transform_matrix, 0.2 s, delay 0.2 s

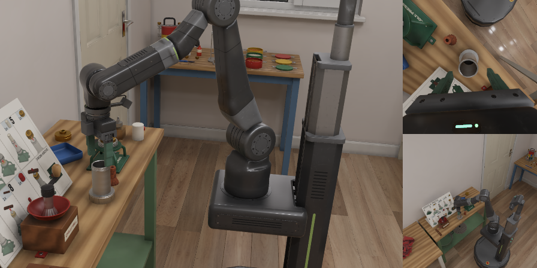R 478 205 138, 0 0 -100, -75 67 0, 79. Base. Camera 89 1390 737, 8 -92 -39, -99 -11 5
matrix: -0.665 -0.747 0.001 0.478 -0.747 0.665 -0.003 0.205 0.002 -0.003 -1.000 0.138; gripper: 0.079
base: 0.000 0.000 0.000

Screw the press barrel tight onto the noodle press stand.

matrix: -0.666 -0.746 0.001 0.477 -0.746 0.666 -0.002 0.202 0.000 -0.002 -1.000 0.131
